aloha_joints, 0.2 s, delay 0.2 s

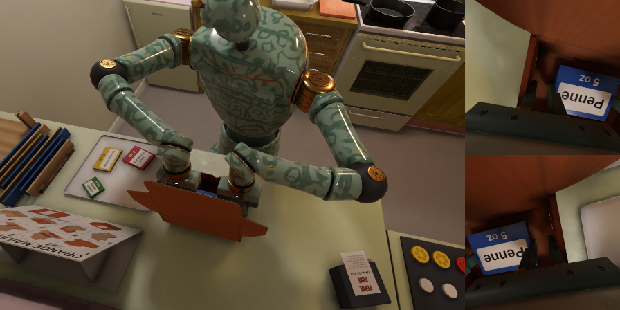R joints 125 9 -101 89 120 -91 93, 591 21 53, 17 5 -98, 23 -97 -1, 22. L joints 111 44 -84 119 118 -117 128, 547 182 51, 20 6 -98, 25 -97 -1, 22. Torso joints 97. Base. Camera 789 273 711, -52 -24 -82, -47 88 4
[1.938, 0.773, -1.463, 2.083, 2.067, -2.043, 2.227, 0.20, 2.181, 0.159, -1.761, 1.552, 2.094, -1.595, 1.627, 0.20, 0.097, 0.000, 0.000, 0.000]

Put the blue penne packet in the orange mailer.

[2.153, 0.849, -1.455, 2.146, 2.259, -2.128, 2.267, 0.25, 2.333, 0.249, -1.725, 1.561, 2.356, -1.738, 1.647, 0.56, 0.097, 0.000, 0.000, 0.000]
